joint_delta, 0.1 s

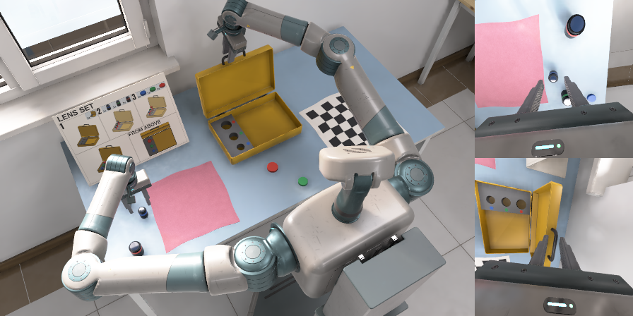R joints 104 9 -93 50 -90 87 -48, 832 -80 296, 28 0 -96, 96 -1 28, 30. L joints 79 68 -82 108 85 -88 39, 544 437 78, 0 0 -100, 1 100 0, 54. Torso joints 650. Base. Camera -233 425 1432, 49 -24 -84, -48 -88 -3

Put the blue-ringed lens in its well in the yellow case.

R516497505494508517496500 L475497495498482525502500 B500500500
